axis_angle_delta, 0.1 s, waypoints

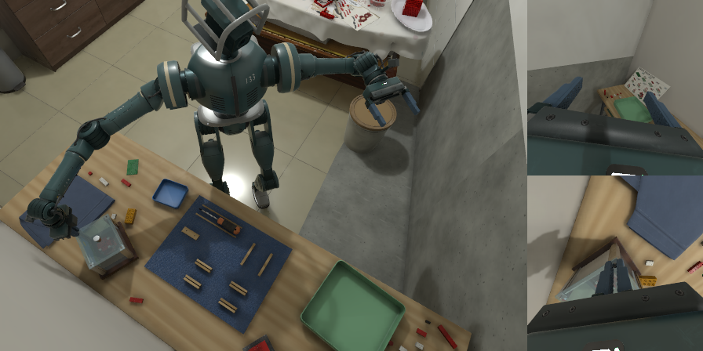R 412 -667 143, 0 0 -100, -100 1 0, 8. L 441 451 523, 98 16 -13, 16 -99 1, 110. Base. Camera 965 -102 1308, -47 12 -88, 23 97 1

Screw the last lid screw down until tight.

right position: 0.1 0.1 -0.2; rotation: 0.00 -0.01 -1.00 8.3; gripper: 0.0
left position: 0.0 0.0 -0.1
base: 0.0 0.0 0.0
